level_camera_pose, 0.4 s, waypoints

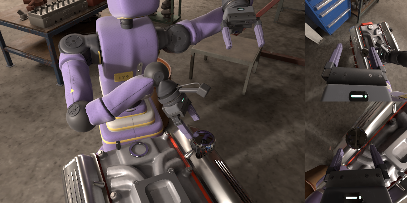R 106 518 542, 55 81 -21, -34 -1 -94, 68. L 222 298 600, 8 51 -86, -100 3 -7, 68. Camera 1282, 0 62 78, 100 1 0
R526630386555581479466499406068 L555574400508551414400503493068

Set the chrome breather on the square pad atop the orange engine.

R535643382555581479465500406068 L555574400508551414400504493068
